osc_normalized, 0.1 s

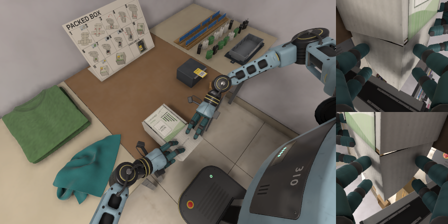R 341 -54 67, -12 81 -57, 9 -56 -82, 54, tips 19 -33 130, 19 37 131, -19 36 131, -19 -37 131. L 346 63 66, -17 -80 -57, -12 -56 82, 54, tips 19 34 131, 19 -37 132, -19 -37 131, -19 37 131. Base. Camera 242 188 654, 36 -36 -86, -73 -68 -2

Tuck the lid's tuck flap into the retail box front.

[0.000, 0.000, 0.000, 0.000, 0.000, 0.000, 0.02, 0.000, -0.012, 0.001, 0.000, 0.000, 0.000, 0.000, 0.000, 0.000, 0.000, 0.000, 0.000, 0.001, -0.008, -0.007, 0.000, 0.000, 0.000, 0.08, 0.000, 0.000, 0.000, 0.000, 0.000, 0.000, 0.000, 0.000, 0.000, 0.000, 0.000, 0.000, 0.000, 0.000, 0.000]
